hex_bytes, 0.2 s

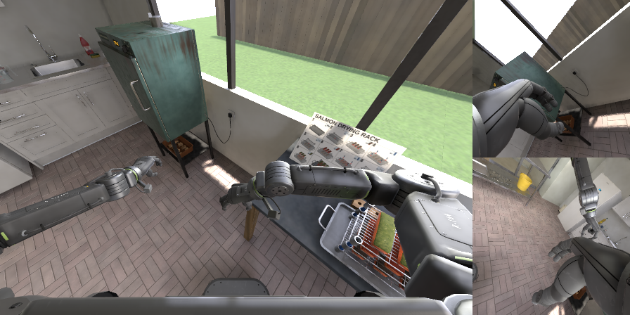R 1 505 221, -5 100 4, -100 -5 7, 64, tips 12 1 105, 20 78 105, 6 78 106, -8 34 55, -18 33 50. L -330 526 396, 1 92 39, -14 39 -91, 27, tips 12 -20 104, 20 -59 105, 6 -59 106, -8 -33 55, -18 -32 50. Base. Head 0 49. Camera 757, 0 75 66, 100 0 0

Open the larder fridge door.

8048047FF80080080033D8008008008008008008008008008008008008008008007FC8047FE800800800AB4800800800800800800800800800800800800800800800780AE391D800800
